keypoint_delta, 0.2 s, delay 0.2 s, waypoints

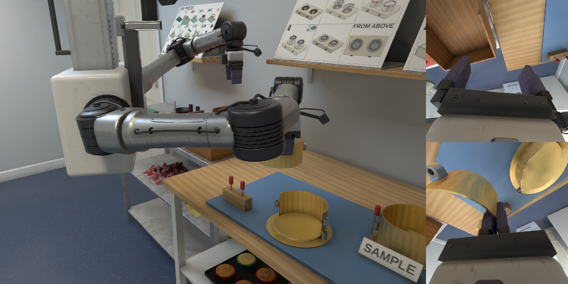R 201 344 898, 1 100 0, 5 0 -100, 5. L 76 198 1298, 0 100 0, 14 0 -99, 94. Base. Camera 531, -1 33 94, 100 2 0

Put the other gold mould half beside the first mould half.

R469492392507500494489500507 L500501500 B500500500
